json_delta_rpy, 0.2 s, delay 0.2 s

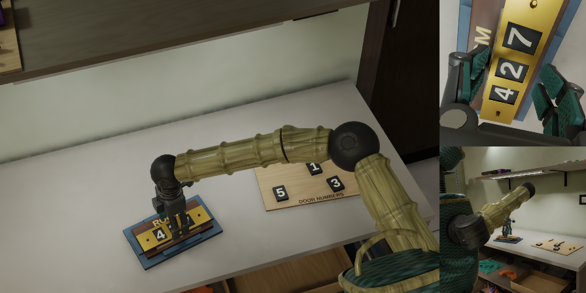R 746 279 885, 0 1 -100, -97 -25 0, 68. Camera -345 388 2471, 63 -15 -76, -26 -97 -3

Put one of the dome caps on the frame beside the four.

{"arm": {"position": {"x": 6.5, "y": -45.1, "z": 9.0}, "rotation": {"roll": 0.0, "pitch": -0.3, "yaw": 3.4}, "grip": 0.30}}
